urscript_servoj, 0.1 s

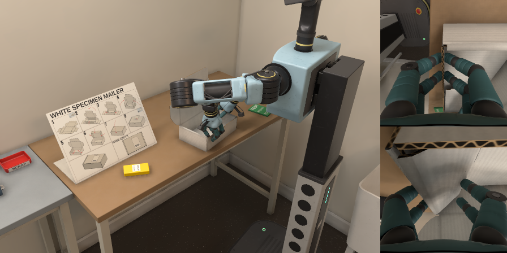R joints 51 33 -89 114 19 -80 -3, 441 -59 54, 54 3 -84, 0 100 4, 51, tips 19 -32 131, 19 35 131, -19 31 131, -19 -31 131. L joints 88 47 -121 122 74 -52 -103, 349 113 58, 0 -21 -98, 100 -2 0, 0, tips 18 6 130, 19 -6 130, -19 -6 130, -19 6 130. Torso joints 800. Base. Camera -428 1284 991, 52 -67 -53, -78 -62 1
servoj([0.8844, 0.5768, -1.5485, 1.9901, 0.3366, -1.3971, -0.0454]) # right
rq_move(139) # right
set_thumb([0.019, -0.032, 0.131]) # right
set_index([0.019, 0.035, 0.131]) # right
set_middle([-0.019, 0.031, 0.131]) # right
set_ring([-0.019, -0.031, 0.131]) # right
servoj([1.5414, 0.8124, -2.1133, 2.1220, 1.2828, -0.9037, -1.7952]) # left
rq_move(255) # left
set_thumb([0.018, 0.006, 0.130]) # left
set_index([0.019, -0.006, 0.130]) # left
set_middle([-0.019, -0.006, 0.130]) # left
set_ring([-0.019, 0.006, 0.130]) # left
set_torso([0.800])
set_base([0.000, 0.000, 0.0000])

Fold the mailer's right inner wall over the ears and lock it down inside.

servoj([0.8688, 0.5035, -1.6401, 1.9406, 0.1377, -1.4916, -0.0026]) # right
rq_move(173) # right
set_thumb([0.019, -0.027, 0.130]) # right
set_index([0.019, 0.025, 0.130]) # right
set_middle([-0.019, 0.024, 0.130]) # right
set_ring([-0.019, -0.024, 0.130]) # right
servoj([1.5315, 0.8032, -2.1172, 2.1079, 1.2798, -0.8988, -1.7963]) # left
set_thumb([0.018, -0.017, 0.115]) # left
set_index([0.019, 0.028, 0.104]) # left
set_middle([-0.019, 0.029, 0.102]) # left
set_ring([-0.019, -0.028, 0.104]) # left
set_base([0.000, 0.000, 0.0004])
